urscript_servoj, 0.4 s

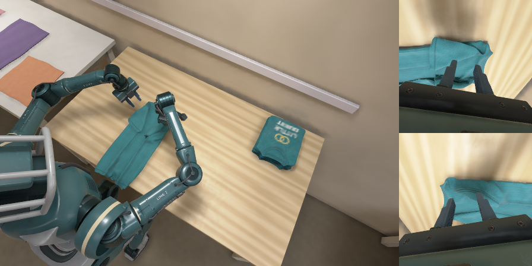R joints 81 26 -68 81 -101 95 126, 552 -96 913, 13 16 -98, -95 -26 -17, 45. L joints 84 27 -73 81 -96 89 126, 559 94 912, 13 -21 -97, 95 -25 19, 35. Torso joints 296. Base. Camera 124 -480 1844, 42 20 -89, 49 -87 3
servoj([1.4154, 0.4491, -1.1837, 1.4219, -1.7654, 1.6530, 2.2063]) # right
rq_move(152) # right
servoj([1.4647, 0.4783, -1.2700, 1.4064, -1.6818, 1.5519, 2.1969]) # left
rq_move(174) # left
set_torso([0.296])
set_base([0.000, 0.000, 0.0000])

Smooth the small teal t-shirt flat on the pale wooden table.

servoj([1.4212, 0.4347, -1.2052, 1.4380, -1.7646, 1.6442, 1.9798]) # right
rq_move(127) # right
servoj([1.4525, 0.5287, -1.2818, 1.4864, -1.6843, 1.5468, 1.9629]) # left
rq_move(180) # left
